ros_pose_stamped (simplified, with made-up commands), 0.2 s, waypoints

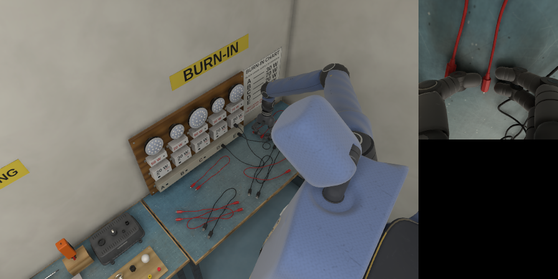R 645 -783 2, 1 11 -99, -98 -17 -3, 21, tips 0 -23 158, 15 20 158, -15 21 160. Base. Camera 8 395 1424, 47 -50 -73, -78 -61 -8
pose: {position: {x: 0.6452, y: -0.7831, z: 0.0018}, orientation: {x: -0.766, y: 0.641, z: 0.032, w: 0.047}}
gripper: {position: 0.0209}
thumb: {thumb_x: 0.0000, thumb_y: -0.0227, thumb_z: 0.1583}
index: {index_x: 0.0152, index_y: 0.0202, index_z: 0.1575}
middle: {middle_x: -0.0152, middle_y: 0.0213, middle_z: 0.1597}
base: {forward: 0.0000, left: 0.0000, turn_left: 0.000}

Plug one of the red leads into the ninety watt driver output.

pose: {position: {x: 0.6450, y: -0.7827, z: -0.0035}, orientation: {x: -0.766, y: 0.640, z: 0.033, w: 0.048}}
gripper: {position: 0.0219}
thumb: {thumb_x: 0.0000, thumb_y: -0.0229, thumb_z: 0.1580}
index: {index_x: 0.0152, index_y: 0.0222, index_z: 0.1615}
middle: {middle_x: -0.0152, middle_y: 0.0212, middle_z: 0.1597}
